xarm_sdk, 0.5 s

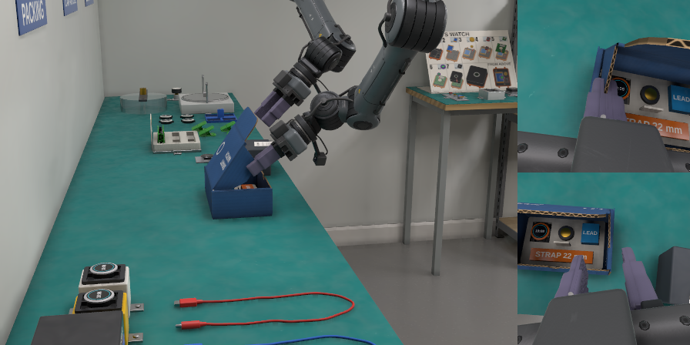R 345 -73 188, 70 9 -70, 26 -95 14, 41. L 387 120 112, 81 6 -58, 9 -100 2, 2. Base. Camera 496 1607 521, -8 -96 -27, -100 8 -1
right.set_servo_cartesian([344.9, -72.8, 188.0, 168.4, -44.0, 23.5])
right.set_gripper_position(369)
left.set_servo_cartesian([387.4, 120.3, 111.8, 178.1, -54.3, 6.8])
left.set_gripper_position(16)
base.move(0.0, 0.0, 0.0)

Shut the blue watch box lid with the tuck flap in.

right.set_servo_cartesian([343.7, -63.4, 238.5, 154.7, -27.1, 57.8])
right.set_gripper_position(488)
left.set_servo_cartesian([387.1, 119.9, 111.0, 178.1, -54.0, 6.9])
left.set_gripper_position(0)
